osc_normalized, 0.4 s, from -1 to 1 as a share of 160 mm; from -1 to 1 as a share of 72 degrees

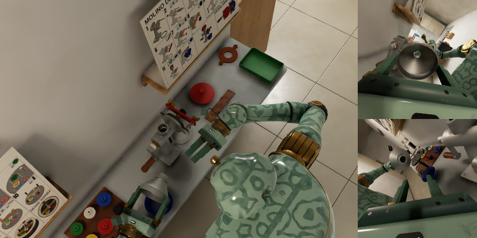R 380 -104 971, 21 95 -23, 72 -31 -62, 47. L 390 93 1006, 17 -98 1, -95 -16 27, 99. Base. Camera -6 325 2315, 34 -34 -88, -79 -61 -7

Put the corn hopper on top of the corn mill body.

[-0.019, -0.166, -0.075, -0.136, -0.152, 0.105, 0.15, 0.000, 0.000, 0.000, 0.000, 0.000, 0.000, -0.61, 0.000, 0.000, 0.000]
